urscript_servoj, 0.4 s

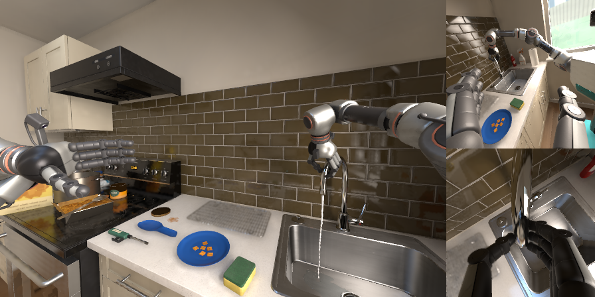R joints -28 146 14 46 -62 84 -36, 617 -614 1210, 25 -47 -85, -93 -35 -8, 18, tips 0 -16 144, 23 14 145, 0 19 146, -23 17 146. L joints 83 30 -38 77 -40 80 -155, 517 97 1279, -26 -96 -9, -89 27 -35, 126, tips 0 76 145, 23 -74 147, 0 -74 147, -23 -74 147. Torso joints 536. Base. Camera 137 -28 1335, 95 -31 -6, -31 -95 0
servoj([-0.4819, 2.5458, 0.2504, 0.8022, -1.0735, 1.4597, -0.6317]) # right
rq_move(219) # right
set_thumb([0.000, -0.016, 0.144]) # right
set_index([0.023, 0.014, 0.145]) # right
set_middle([0.000, 0.019, 0.146]) # right
set_ring([-0.023, 0.017, 0.146]) # right
servoj([1.4417, 0.5204, -0.6697, 1.3373, -0.7024, 1.3921, -2.6975]) # left
rq_move(0) # left
set_thumb([0.000, 0.076, 0.145]) # left
set_index([0.023, -0.074, 0.147]) # left
set_middle([0.000, -0.074, 0.147]) # left
set_ring([-0.023, -0.074, 0.147]) # left
set_torso([0.536])
set_base([0.000, 0.000, 0.0000])

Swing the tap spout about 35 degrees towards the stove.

servoj([-0.4831, 2.5464, 0.2495, 0.7994, -1.0719, 1.4612, -0.6333]) # right
rq_move(249) # right
set_thumb([0.000, -0.012, 0.143]) # right
set_index([0.023, 0.013, 0.145]) # right
set_middle([0.000, 0.014, 0.145]) # right
set_ring([-0.023, 0.014, 0.145]) # right
set_base([0.000, 0.000, -0.0002])
